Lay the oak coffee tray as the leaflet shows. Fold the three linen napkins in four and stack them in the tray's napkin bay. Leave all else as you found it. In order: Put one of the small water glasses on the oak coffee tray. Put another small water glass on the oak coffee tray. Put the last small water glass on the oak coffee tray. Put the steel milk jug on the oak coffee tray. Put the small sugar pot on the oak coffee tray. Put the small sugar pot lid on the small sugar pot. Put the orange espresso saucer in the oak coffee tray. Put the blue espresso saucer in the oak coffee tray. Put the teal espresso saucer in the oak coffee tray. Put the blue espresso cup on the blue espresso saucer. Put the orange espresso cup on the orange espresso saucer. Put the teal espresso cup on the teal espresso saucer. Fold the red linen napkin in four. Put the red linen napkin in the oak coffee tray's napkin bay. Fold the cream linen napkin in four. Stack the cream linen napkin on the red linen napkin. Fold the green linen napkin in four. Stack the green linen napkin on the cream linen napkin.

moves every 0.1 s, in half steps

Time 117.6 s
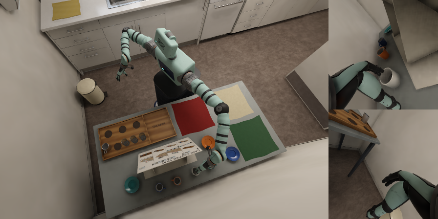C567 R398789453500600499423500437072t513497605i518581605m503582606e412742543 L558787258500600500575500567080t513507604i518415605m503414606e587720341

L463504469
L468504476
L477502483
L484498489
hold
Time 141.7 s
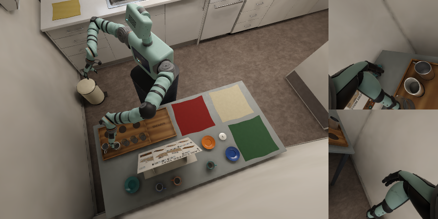C567 R347752434500600499425500434072t513497605i518581605m503582606e361704524 L409759300500600500501500600076t513505605i518416605m503416606e475680324

L514478503500504500500
L508488501
hold
hold
hold
L502498502e510532490
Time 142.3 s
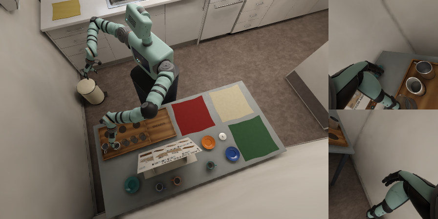C567 R347752434500600499425500434072t513497605i518581605m503582606e361704524 L410757300500600500502500600076t513505605i518416605m503416606e477678323

Le526564482
Le528574483
Le525580488
Le522584494
Le518586499
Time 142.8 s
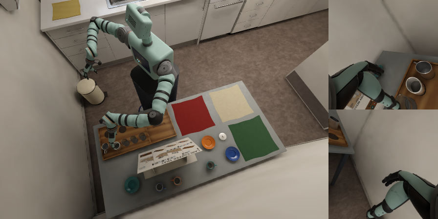C567 R347752434500600499425500434072t513497605i518581605m503582606e361704524 L410757300500600500502500600076t513505605i518416605m503416606e484697320

Le509588506
Le504590513
L500498500e498592522
Le492594531
Le487592538
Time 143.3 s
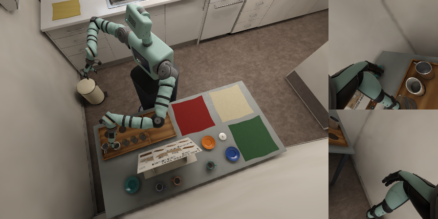C567 R347752434500600499425500434072t513497605i518581605m503582606e361704524 L410756300500600501502499600076t513505605i518416605m503416606e485721324

Le479588547
Le471584554
Le466576561
L504500503e467560557
Le479530535
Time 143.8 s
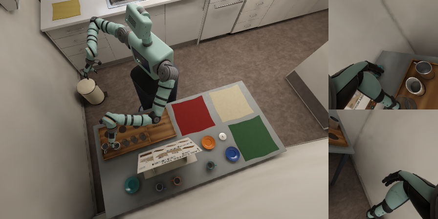C567 R347752434500600499425500434072t513497605i518581605m503582606e361704524 L410757300500600501502499600076t513505605i518416605m503416606e478742338

hold
hold
L506500501m500499500
L518500503500502500500t500494500i500506500m500505500
L533500506t500489500i500511500m500511500
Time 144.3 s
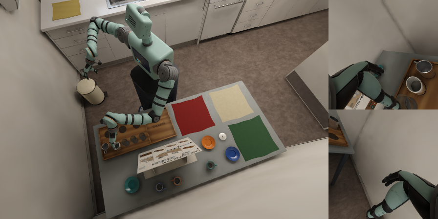C567 R347752434500600499425500434072t513497605i518581605m503582606e361704524 L411757300500600500503500600075t513504605i518417606m503416606e479744340

L553502510500502500500t500489500i500511500
L569506513500504500500t500490500i500510500m500511500
L580508517500504500500t500497500i500501500m500504500
L590510519500504500500t500495500i500503500m500502499e575532514
L592510518500506498500t500500499m500502500e583526514
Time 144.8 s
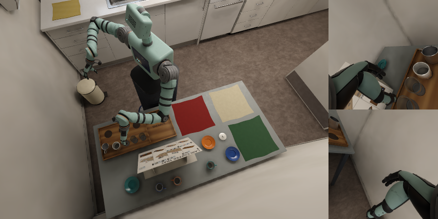C567 R347752434500600499425500434072t513497605i518581605m503582606e361704524 L430759304499600499506501600051t513492605i518429606m503429606e495753343

L590510517502506498500t500497500i500504500m500505500e583520516
L590510517502504498500t500496500i500504500m500505500
L592510518500504498500t500494500m500502500
L592510518500504498500t500499500m500502500
L592510518502504500500t500497500i500503500m500502500
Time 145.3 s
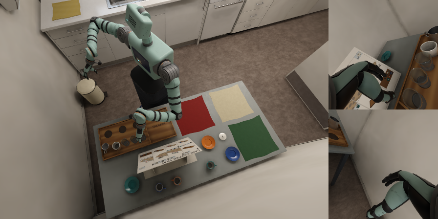C567 R347752434500600499425500434072t513497605i518581605m503582606e361704524 L455763309500600499511501599041t513487605i518434606m503433606e520757349

L590510519502506500500t500501500i500501500m500501500
L590510519500506498500
L592510518500504498500
L590510517500504500500
L590510519500506500500
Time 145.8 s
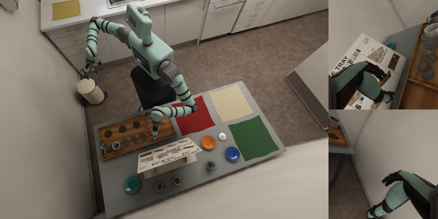C567 R347752434500600499425500434072t513497605i518581605m503582606e361704524 L480766314499600500517500599040t513488605i518435606m504434606e547753362

L590510519
L590510519500504498500t500499500
L590510517500506498500
L590510517
L590510517500502500500
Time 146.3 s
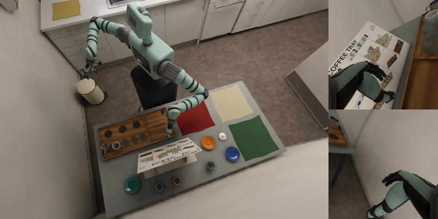C567 R347752434500600499425500434072t513497605i518581605m503582606e361704524 L505769319500600500521500598040t513487605i518435606m504434606e567743386

L588508517500500500500
L589508515500496500500
L592508511500490500500
L592506507500486498500
L590504507500484498500e499488557
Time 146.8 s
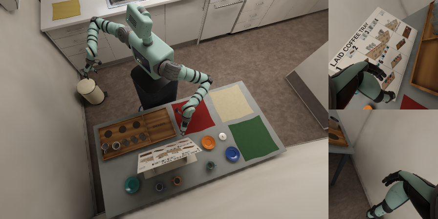C567 R347752434500600499425500434072t513497605i518581605m503582606e361704524 L530772322500600500516500599040t513487605i518435606m504434606e574734407

L591504505498482500500e479516555
L591506505498482500500e466534549
L588506507500484498500e473526538
L588506509500484498500e475524526
L590506507500482500500e482516519
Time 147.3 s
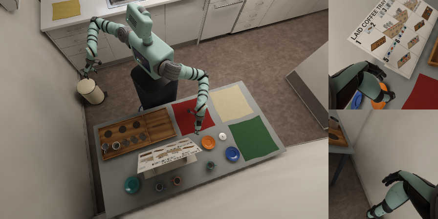C567 R347752434500600499425500434072t513497605i518581605m503582606e361704524 L555773324500600499500501600040t513487605i518435606m504434606e567739419

L590506507500482500500e495500513
L591506505500484498500e493506505
L589508505500484498500e489518496
L587510502500486498500e496510489
L585516492500490498500e506502479
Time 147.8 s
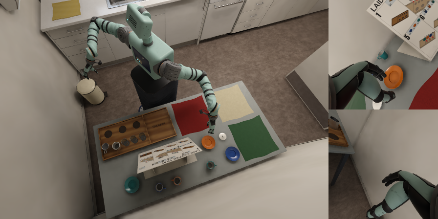C567 R347752434500600499425500434072t513497605i518581605m503582606e361704524 L581776326499600500485500599040t513487605i518435606m504434606e566741420

L583522483500494498500e510500467
L582528477e512500459
L581528473e513500452
L579530472e510502445
L572532473
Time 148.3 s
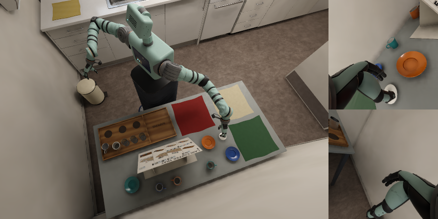C567 R347752434500600499425500434072t513497605i518581605m503582606e361704524 L604784320499600500482500598040t513487605i518435606m504434606e569741408

L557532478
L538532485
L518530491
L503526496
L496514499
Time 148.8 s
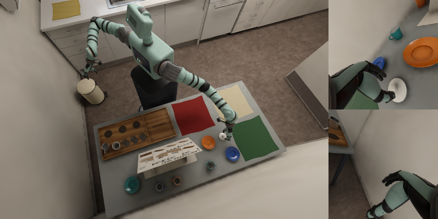C567 R347752434500600499425500434072t513497605i518581605m503582606e361704524 L614793317500600500482500598040t513487605i518435606m504434606e569742398

hold
L498498500
hold
hold
L498502500
L496508501
